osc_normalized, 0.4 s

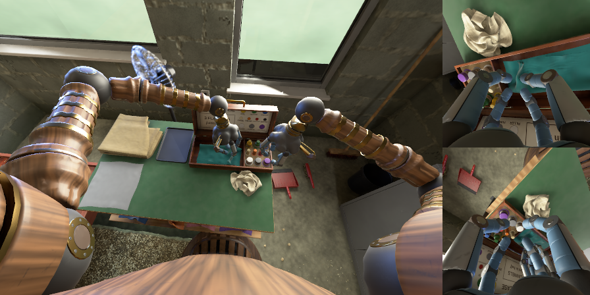R 503 -206 1039, 0 14 -99, 2 99 14, 46, tips 0 -33 179, 33 0 178, 0 33 178, -33 0 179. L 576 -12 943, -11 -22 -97, -51 85 -14, 32, tips 0 26 178, 26 0 179, 0 -26 179, -26 0 179. Camera 105 1 1708, 53 4 -85, 7 -100 0

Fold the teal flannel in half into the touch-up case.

[-0.027, -0.015, 0.001, 0.001, 0.052, -0.365, 0.48, 0.000, -0.013, 0.000, 0.015, 0.000, 0.000, 0.000, 0.006, 0.000, -0.006, 0.000, 0.000, 0.003, -0.040, -0.148, 0.006, 0.002, -0.002, 0.67, 0.000, 0.000, 0.000, 0.000, 0.000, 0.000, 0.000, 0.000, 0.000, 0.000, 0.000, 0.000]
